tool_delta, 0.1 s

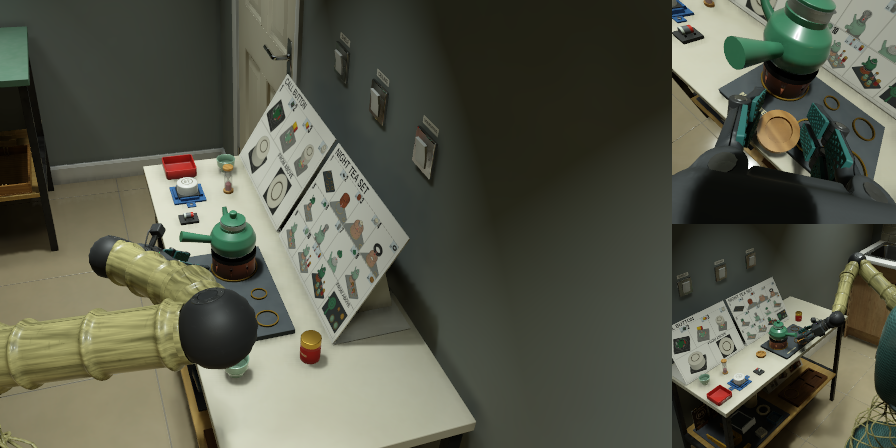R -261 1013 1244, 54 58 61, 75 0 -66, 56. Base. Camera 1099, 4 57 82, 100 -7 0

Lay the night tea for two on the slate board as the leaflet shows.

R505542513498500501491 B500500500
